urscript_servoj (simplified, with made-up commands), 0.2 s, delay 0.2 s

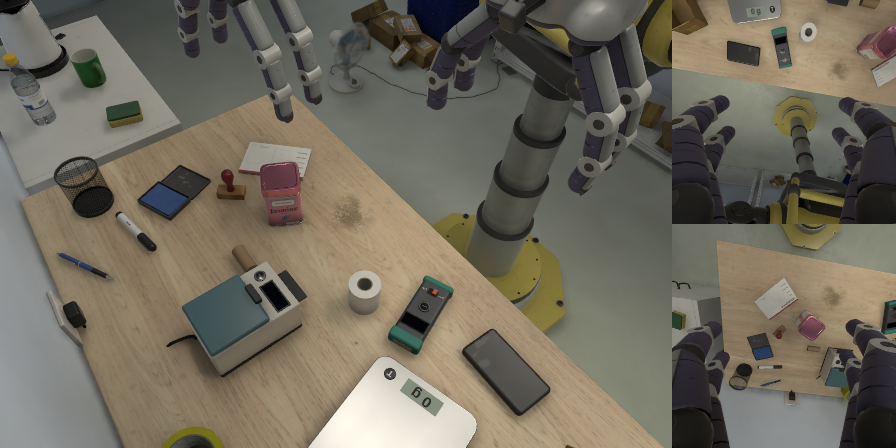R joints 127 6 -112 69 -50 89 126, 728 0 262, 0 0 -100, -34 94 0, 202, tips 29 -117 235, 29 116 235, -29 116 235, -29 -116 235. L joints 147 51 -112 116 -50 97 -11, 483 340 316, 2 0 -100, 32 -95 0, 183, tips 29 104 235, 29 -104 235, -29 -104 235, -29 104 235. Torso joints 558. Camera 897 695 742, -26 -57 -78, -90 43 -1
right: servoj([2.2140, 0.0973, -1.9569, 1.1963, -0.8703, 1.5588, 2.1949])
right: rq_move(0)
right: set_thumb([0.029, -0.117, 0.235])
right: set_index([0.029, 0.116, 0.235])
right: set_middle([-0.029, 0.116, 0.235])
right: set_ring([-0.029, -0.116, 0.235])
left: servoj([2.5633, 0.8869, -1.9595, 2.0206, -0.8802, 1.6880, -0.1892])
left: rq_move(24)
left: set_thumb([0.029, 0.104, 0.235])
left: set_index([0.029, -0.104, 0.235])
left: set_middle([-0.029, -0.104, 0.235])
left: set_ring([-0.029, 0.104, 0.235])
set_torso([0.558])

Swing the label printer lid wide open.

left: servoj([2.4699, 0.8201, -2.0007, 1.9442, -1.0267, 1.5868, -0.2792])
left: rq_move(57)
left: set_thumb([0.029, 0.094, 0.235])
left: set_index([0.029, -0.086, 0.235])
left: set_middle([-0.029, -0.086, 0.235])
left: set_ring([-0.029, 0.086, 0.235])
